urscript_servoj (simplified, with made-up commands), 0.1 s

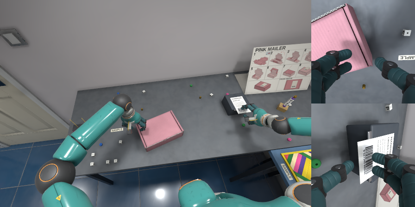R joints 50 109 -82 125 9 -33 104, 413 -495 85, 69 -15 -70, 69 -14 71, 28, tips 0 -23 145, 12 22 147, -12 22 146. L joints 94 46 -79 82 97 -80 -57, 528 108 142, 0 -8 -100, 37 92 -8, 35, tips 0 27 145, 12 -25 147, -12 -26 147. Torso joints 478. Base. Camera 166 102 848, 54 -16 -83, -35 -93 -5
right: servoj([0.8718, 1.8981, -1.4278, 2.1870, 0.1634, -0.5675, 1.8217])
right: rq_move(199)
right: set_thumb([0.000, -0.023, 0.145])
right: set_index([0.012, 0.022, 0.147])
right: set_middle([-0.012, 0.022, 0.146])
left: servoj([1.6354, 0.8057, -1.3742, 1.4308, 1.6904, -1.4007, -0.9983])
left: rq_move(183)
left: set_thumb([0.000, 0.027, 0.145])
left: set_index([0.012, -0.025, 0.147])
left: set_middle([-0.012, -0.026, 0.147])
set_torso([0.478])
set_base([0.000, 0.000, 0.0000])

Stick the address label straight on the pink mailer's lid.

right: servoj([0.8747, 1.8811, -1.4244, 2.1665, 0.1784, -0.5661, 1.8064])
right: rq_move(198)
right: set_thumb([0.000, -0.023, 0.146])
right: set_index([0.012, 0.021, 0.147])
right: set_middle([-0.012, 0.021, 0.146])
left: servoj([1.6349, 0.8045, -1.3744, 1.4287, 1.6907, -1.4007, -0.9994])
left: rq_move(182)
left: set_index([0.012, -0.026, 0.147])
set_base([0.000, 0.000, -0.0001])
